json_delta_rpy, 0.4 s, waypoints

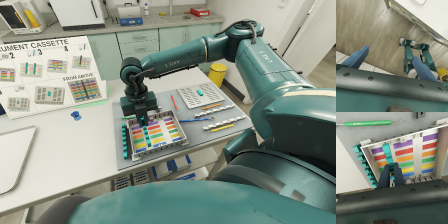R 412 -158 72, -6 1 -100, -29 -96 0, 11. L 289 404 329, 0 0 -100, 0 -100 0, 110. Base. Head -35 46. Camera 95 -47 465, 57 -40 -72, -58 -81 0

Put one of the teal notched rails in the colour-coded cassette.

{"right": {"position": {"x": 2.6, "y": -1.2, "z": -14.3}, "rotation": {"roll": 0.1, "pitch": -0.7, "yaw": 0.0}, "grip": 0.00}, "left": {"position": {"x": 0.0, "y": 0.0, "z": 0.1}}, "base": {"forward": -0.1, "left": -0.1, "turn_left": 0.0}, "head": {"pan": 0.1, "tilt": 0.0}}
